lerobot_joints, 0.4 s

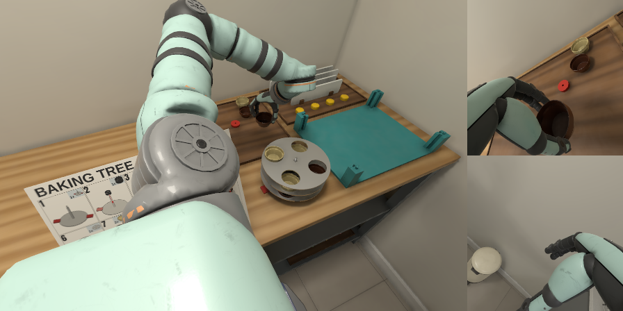R joints 5 90 26 92 -121 99 153, 402 -541 383, 0 0 -100, 100 0 0, 81, tips 13 -10 103, 18 89 104, 3 90 105. L joints 67 94 -91 100 -142 108 -71, 341 567 146, 1 1 -100, 47 -88 0, 52, tips 13 -7 105, 18 -71 105, 3 -71 105. Torso joints 363. Base. Head 67 48. Camera 36 72 611, 24 61 -75, 92 -39 -3
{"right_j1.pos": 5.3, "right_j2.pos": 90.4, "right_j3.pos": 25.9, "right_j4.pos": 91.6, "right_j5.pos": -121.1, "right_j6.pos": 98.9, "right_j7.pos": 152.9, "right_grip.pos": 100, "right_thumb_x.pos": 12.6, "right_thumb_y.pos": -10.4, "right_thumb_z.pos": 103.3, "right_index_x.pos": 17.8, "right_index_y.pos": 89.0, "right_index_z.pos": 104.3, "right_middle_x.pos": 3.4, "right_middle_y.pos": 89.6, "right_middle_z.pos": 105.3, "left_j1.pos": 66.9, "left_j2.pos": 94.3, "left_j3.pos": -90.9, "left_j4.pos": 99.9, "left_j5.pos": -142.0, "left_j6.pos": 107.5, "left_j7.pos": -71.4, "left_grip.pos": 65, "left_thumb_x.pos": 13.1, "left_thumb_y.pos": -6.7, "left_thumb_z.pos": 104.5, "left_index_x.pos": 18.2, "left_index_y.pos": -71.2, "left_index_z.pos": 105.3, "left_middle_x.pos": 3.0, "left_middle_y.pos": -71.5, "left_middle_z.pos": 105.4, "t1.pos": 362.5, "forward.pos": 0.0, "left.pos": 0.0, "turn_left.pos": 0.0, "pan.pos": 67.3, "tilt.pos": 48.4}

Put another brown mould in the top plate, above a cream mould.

{"right_j1.pos": 5.2, "right_j2.pos": 90.3, "right_j3.pos": 26.1, "right_j4.pos": 91.6, "right_j5.pos": -121.1, "right_j6.pos": 99.0, "right_j7.pos": 152.9, "right_grip.pos": 100, "right_thumb_x.pos": 12.6, "right_thumb_y.pos": -10.3, "right_thumb_z.pos": 103.3, "right_index_x.pos": 17.8, "right_index_y.pos": 89.0, "right_index_z.pos": 104.3, "right_middle_x.pos": 3.4, "right_middle_y.pos": 89.6, "right_middle_z.pos": 105.3, "left_j1.pos": 74.4, "left_j2.pos": 83.1, "left_j3.pos": -90.5, "left_j4.pos": 100.7, "left_j5.pos": -144.0, "left_j6.pos": 123.6, "left_j7.pos": -67.2, "left_grip.pos": 46, "left_thumb_x.pos": 12.8, "left_thumb_y.pos": -13.6, "left_thumb_z.pos": 104.4, "left_index_x.pos": 18.0, "left_index_y.pos": -66.5, "left_index_z.pos": 105.3, "left_middle_x.pos": 3.1, "left_middle_y.pos": -68.9, "left_middle_z.pos": 105.2, "t1.pos": 362.5, "forward.pos": 0.0, "left.pos": 0.0, "turn_left.pos": 0.0, "pan.pos": 67.3, "tilt.pos": 48.4}
